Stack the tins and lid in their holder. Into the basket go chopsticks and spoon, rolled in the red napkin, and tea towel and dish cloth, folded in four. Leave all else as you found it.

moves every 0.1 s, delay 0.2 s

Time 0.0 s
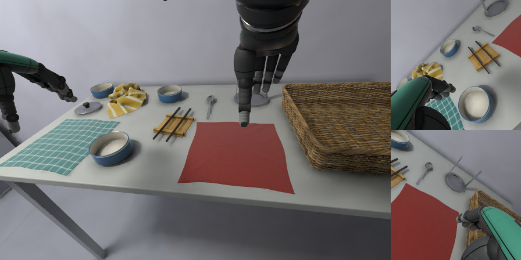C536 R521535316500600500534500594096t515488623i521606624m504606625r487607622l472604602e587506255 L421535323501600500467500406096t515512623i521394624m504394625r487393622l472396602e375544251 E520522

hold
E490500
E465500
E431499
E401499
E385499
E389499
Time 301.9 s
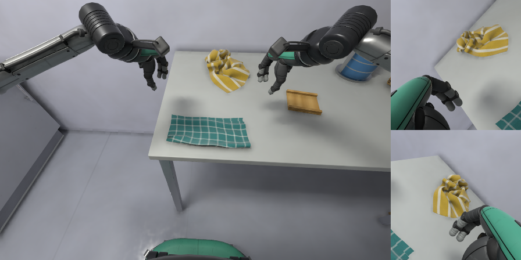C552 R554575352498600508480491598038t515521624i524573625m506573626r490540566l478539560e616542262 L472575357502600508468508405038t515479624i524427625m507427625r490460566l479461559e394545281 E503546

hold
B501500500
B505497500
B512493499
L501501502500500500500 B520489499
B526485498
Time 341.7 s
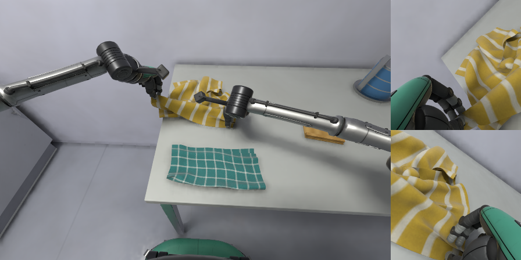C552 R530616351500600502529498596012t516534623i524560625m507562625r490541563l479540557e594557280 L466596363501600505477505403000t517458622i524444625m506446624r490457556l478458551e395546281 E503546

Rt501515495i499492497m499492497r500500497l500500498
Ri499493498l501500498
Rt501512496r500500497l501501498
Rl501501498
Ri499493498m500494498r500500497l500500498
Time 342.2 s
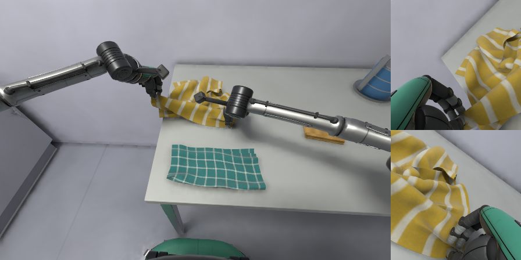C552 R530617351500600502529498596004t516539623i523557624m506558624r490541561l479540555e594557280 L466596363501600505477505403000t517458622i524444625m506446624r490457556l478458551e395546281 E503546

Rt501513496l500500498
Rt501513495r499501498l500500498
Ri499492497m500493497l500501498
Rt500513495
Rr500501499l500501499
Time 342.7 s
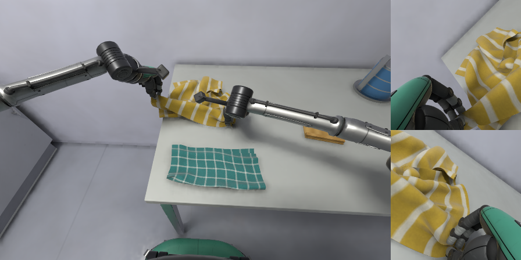C552 R530616351500600502529498596000t517541622i523556624m506557624r490541557l479541552e594557280 L466596363501600505477505403000t517458622i524444625m506446624r490457556l478458551e395546281 E503546

hold
Rr500501499
Rr500501499
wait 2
R501496501500499500500
R502490502500497499500
R503482503501496499500
R504477504501495500500m499494498
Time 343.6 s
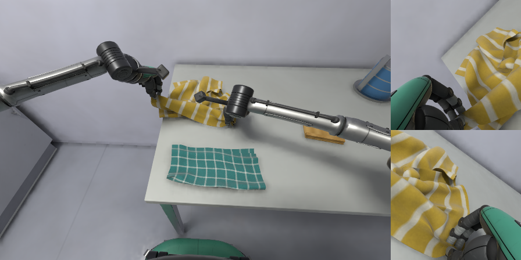C552 R531615351501600502527498596000t517541623i524556624m506557624r490543556l478542551e595556280 L466596363501600505477505403000t517458622i524444625m506446624r490457556l478458551e395546281 E503546

R504474505500494500500
R505473505500494500500
R503476504501495500500m500494497
R503480504501496500500e506488500
R503485503500496500500
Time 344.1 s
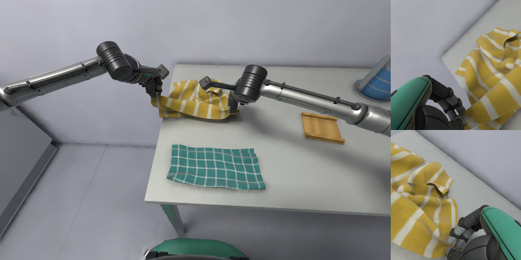C552 R533602354501600503518497598000t517541623i523556624m506556624r490543556l478542551e598551279 L466596363501600505477505403000t517458622i524444625m506446624r490457556l478458551e394546281 E503546

R502489502
R501494501500499500500
hold
hold
R503493501501499500500 L503493500501500500500
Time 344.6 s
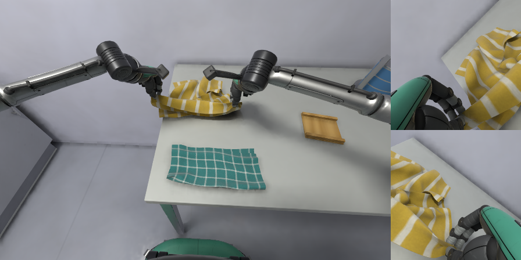C552 R533597355501600503514496599000t518541623i524556624m506556624r490543556l478542551e600548279 L466596363501600505477505403000t517458622i524444625m506446624r490457556l478458551e394546281 E503546

R507485502502497500500 L506485500
R512476504503496500500 L510478500502499499500
R514471505504495500500 L513473500503498499500
R515467506504494500500 L514469500504498499500
R515466506504494500500 L513467501504499500500e505489507
R514465506505495500500 L512466501504499500500e505487507
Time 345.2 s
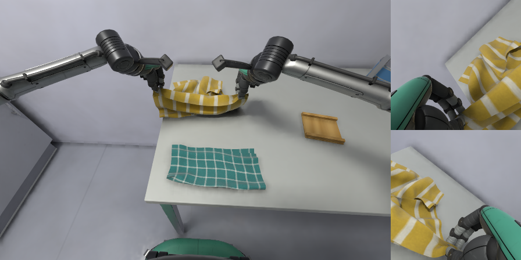C552 R539586357501600509507491599000t518541623i524556624m506556624r490543556l478542551e605543275 L470586363502600509479509403000t517458622i524444625m506446624r490457556l478458551e396543283 E503546

R513464505505495500500 L511465501504499499500
R510464503506496500500 L509465501505499499500
R509463503506498500500 L508463501506499499500
R508463503506499500500e505486496 L507463501506499499500
R508462503506499500500 L507462502506499499500
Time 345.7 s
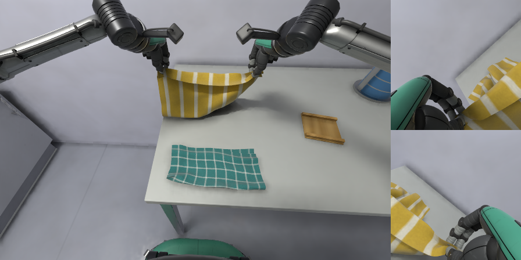C552 R545568360500598518499482598000t518541623i524556625m506556624r490543556l478542551e610538272 L476568364503598517481518403000t517458622i524444625m506446624r490457556l478458551e399538286 E503546

R507462502506498500500 L507462502506499499500
R506462502506498500500 L506462501506499499500e505486505
R506462502506499500500 L505461501506499499500e504485504
R506462502506499500500 L505462501506499499500e505487504
R504462500506499500500 L504462499506499499500e504488503
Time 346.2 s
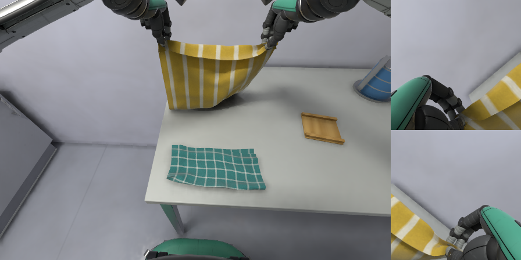C552 R549547361499596529496471596000t518541623i524556625m506556624r490543556l478542551e612531270 L479547366505596528484529406000t517458622i524444625m506446624r490457556l478458551e401531289 E503546

R502462498506499501500 L502462498506499499500e503488502
R501462497506500501500i498492497 L501462497506500499500e502488501
R500462497506500500500 L500461496506500499500e501487500
R499462496506500500500 L500461496506500499500e500487499
R500462495506500500500 L500462496506500499500
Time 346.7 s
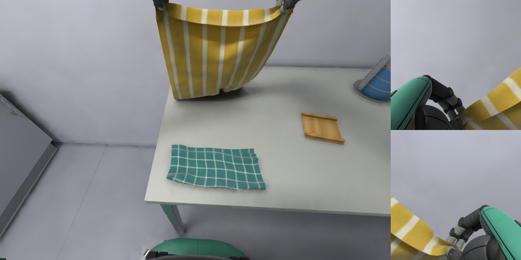C552 R551526361498592539496461592000t518541623i523556625m506556624r490543556l478542551e612526269 L481527365506592539485539409000t517458622i524444625m506446624r490457556l478458551e403524290 E503546

R500462495506500500500 L500462495506500499500
R500463495506500500500 L500462494506500499500
R500461495507500500500e498486500 L499462494506500499500i498508497
R499462495506500501500 L499463495506500499500
R499466494505500501500 L499467495506500499500
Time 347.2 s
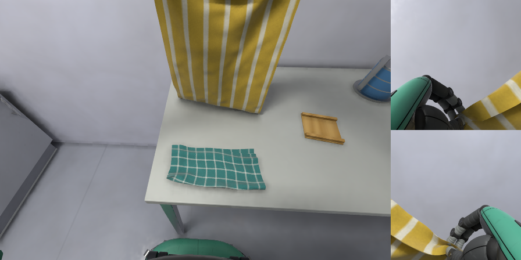C552 R550506359498587549495451587000t517541623i523556625m506556624r490543556l478542551e611520270 L481506363508587549486549414000t517458622i524444625m506446624r490457556l478458551e404518290 E503546

R499472495505500500500 L499471495505500499500e502488499
R500479496504500500500 L499478496504500499500e501488497
R500485497503500500500 L500484497e502492499
R500493498 L500493499501500500500
R500498500
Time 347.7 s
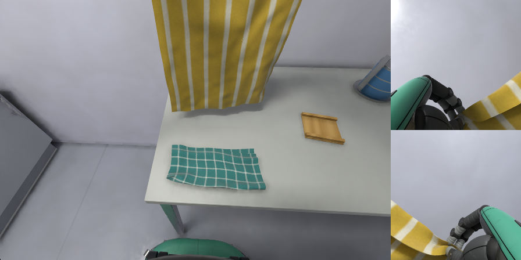C552 R550491357497582557496443582000t517541623i523556625m506556624r490543556l478542551e610515271 L480491361509582556487557419000t517458622i523444625m506446624r490457556l478458551e406513289 E503546

hold
hold
hold
hold
hold
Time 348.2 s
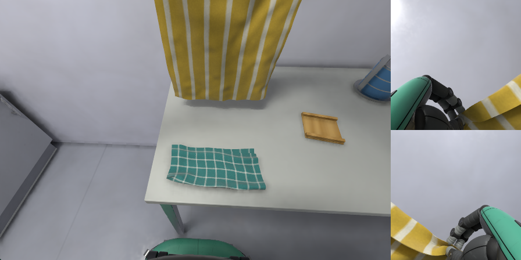C552 R550490357497582557496443582000t517541623i523556625m506556624r490543556l478542551e609515271 L480490361509582556487557419000t517458622i523444625m506446624r490457556l478458551e406512289 E503546

hold
R500501496 L500501495
R499502491 L499502490501500500500
R499504486501500500500 L499504486
R499506482502500500500 L499506483501500500500
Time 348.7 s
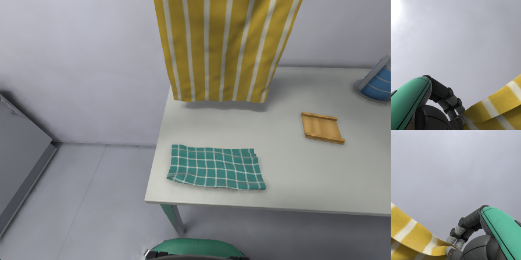C552 R550490356497582557496443582000t517541623i523556625m506556624r490543556l478542551e610515270 L481490359509582557487557419000t517458622i523444625m506446624r490457556l478458551e405513289 E503546

R500507481 L499507481502500500500
R500507481501500500500 L499507481
R499508481502500500500 L499508481501500499500
R499509481 L499509481501500499500
R499509481501500500500 L499509481501500500500
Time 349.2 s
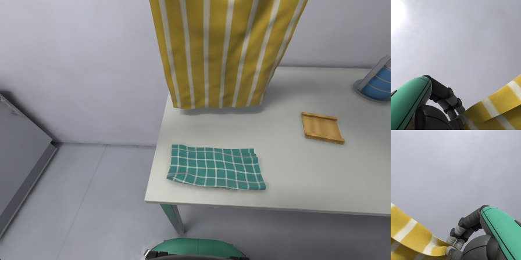C552 R550494347497580560496440580000t517541623i523556625m506556624r490543556l478542551e615518264 L480494351509580559487560421000t517458622i523444625m506446624r490457556l478458551e400515286 E503546

R499508481 L499509481501500500500
R499510482 L500509482e491501493
R499511483500500500500 L499510483
R499512483 L499512483
R500512483 L499513484
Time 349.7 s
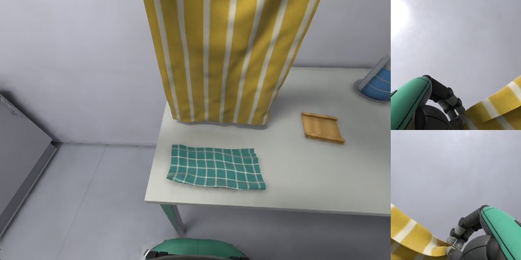C552 R549499337497579561496439579000t517541623i523556625m506556624r490543556l478542551e619520258 L479499341510579561488562422000t517458622i523444625m506446624r490457556l478458551e396517283 E503546

R500511486 L500511486
R499510488 L499509488
R499507491e505499491 L499507491
R499505494 L500505494
R500502497 L500502497
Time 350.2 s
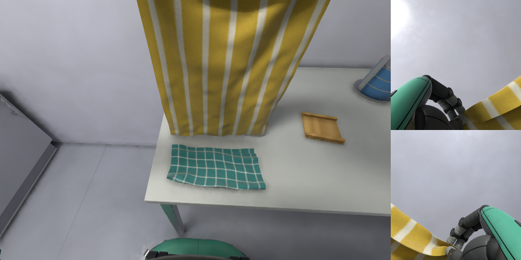C552 R549505329497579562496438579000t517541623i523556625m506556624r490543556l478542551e622522253 L479505333510579561488562422000t517458622i523444625m506446624r490457556l478458551e393519280 E503546

R500501499 L500501499
hold
hold
hold
hold
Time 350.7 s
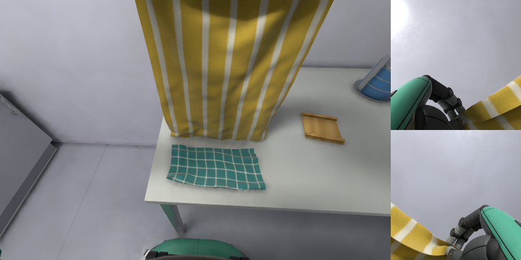C552 R549506328497579561496439579000t517541623i523556625m506556624r490543556l478542551e622522252 L479506332510579561488561422000t517458622i523444625m506446624r490457556l478458551e393519280 E503546

hold
R500499500
hold
hold
hold
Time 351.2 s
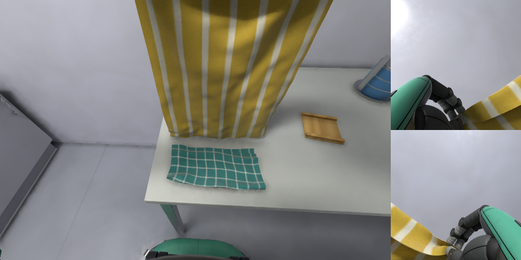C552 R549506328497579561496439579000t517541623i523556625m506556624r490543556l478542551e622522252 L479506332510579561488561422000t517458622i523444625m506446624r490457556l478458551e393519280 E503546

R500504502 L500504502
R500509505 L500509505
R500514509 L500514509
R500517512 L500517512
R501518514 L501519515
R501518516499500500500 L501518516499500500500
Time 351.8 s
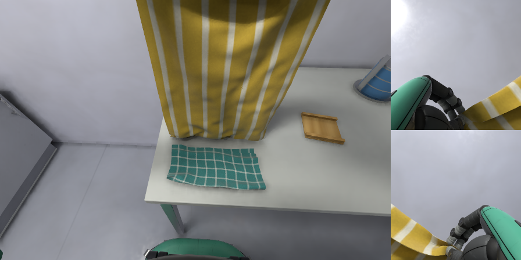C552 R549510331497579561496439579000t517541623i523556625m506556624r490543556l478542551e623524252 L479510335510579561488561422000t517458622i523444625m506446624r490457556l478458551e392522280 E503546

R501517517 L501517517
R501516518499500500500 L501517517499500501500
R501516518498500500500 L501517518499500501500e500505501
R501517518 L501516519498500500500
R501516519499500500500 L500515519
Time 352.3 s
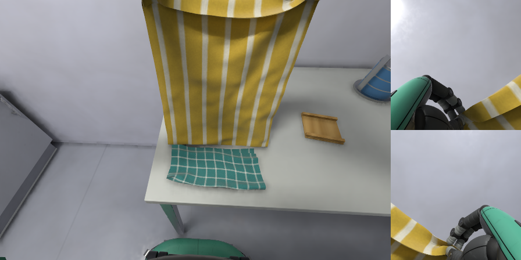C552 R549520340497580560496440580000t517541623i523556625m506556624r490543556l478542551e622527254 L480520344509580559487560421000t517458622i523444625m506446624r490457556l478458551e392526281 E503546

R501516519499500500500 L501516518499500500500
R500515519499500500500 L501516519499500500500
R501515519498500500500 L501515519499500500500
R501512518 L501513517499500500500
R501510515 L501510515499500500500
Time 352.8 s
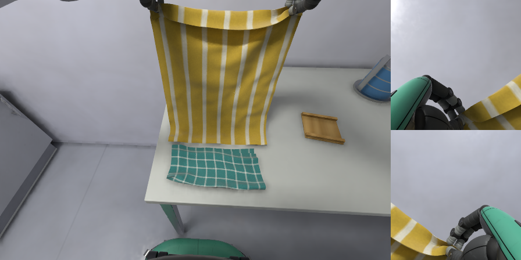C552 R550529350498582557496443582000t517541623i523556625m506556624r490543556l478542551e620530259 L480529354509582557487557419000t517458622i523444625m506446624r490457556l478458551e394530283 E503546

R500508511500500500500 L500508511
R500505507e499498502 L500505507
R500502503e499496501 L500502504500500500500
R501499501500500500500e500499500
hold
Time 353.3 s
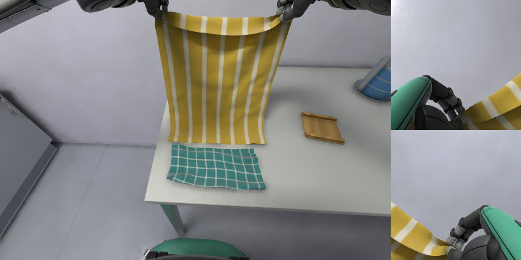C552 R550533357498583556496444583000t517541623i523556625m506556624r490543556l478542551e618531261 L480533361509583556487556418000t517458622i523444625m506446624r490457556l478458551e396532284 E503546

R500500499
hold
hold
hold
hold
